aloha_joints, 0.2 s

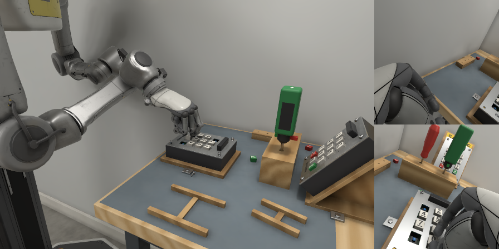R joints 3 10 -52 110 -36 -98 93, 469 -98 942, 21 6 -98, 72 -69 12, 1, tips 18 38 122, 19 64 124, 7 48 69, -11 45 62. L joints -10 35 -53 130 -22 -53 109, 395 82 980, 21 -69 -69, -92 -38 9, 3, tips 17 -36 122, 18 -65 124, 7 -47 81, -11 -44 71. Torso joints 920. Base. Camera 362 -742 1230, 15 92 -36, 99 -16 1
[-0.174, 0.616, -0.928, 2.272, -0.379, -0.924, 1.902, 0.03, 0.017, -0.036, 0.122, 0.018, -0.065, 0.124, 0.007, -0.047, 0.081, -0.011, -0.044, 0.071, 0.061, 0.166, -0.901, 1.925, -0.636, -1.712, 1.617, 0.01, 0.018, 0.038, 0.122, 0.019, 0.064, 0.124, 0.007, 0.048, 0.069, -0.011, 0.045, 0.062, 0.920, 0.000, 0.000, 0.000]

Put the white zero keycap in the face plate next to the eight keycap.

[-0.173, 0.616, -0.928, 2.272, -0.378, -0.924, 1.902, 0.03, 0.017, -0.036, 0.122, 0.019, -0.065, 0.123, 0.007, -0.047, 0.081, -0.010, -0.044, 0.072, 0.030, 0.196, -0.928, 1.922, -0.697, -1.634, 1.686, 0.00, 0.018, 0.044, 0.121, 0.019, 0.059, 0.122, 0.007, 0.048, 0.070, -0.010, 0.044, 0.063, 0.920, 0.000, 0.000, 0.000]
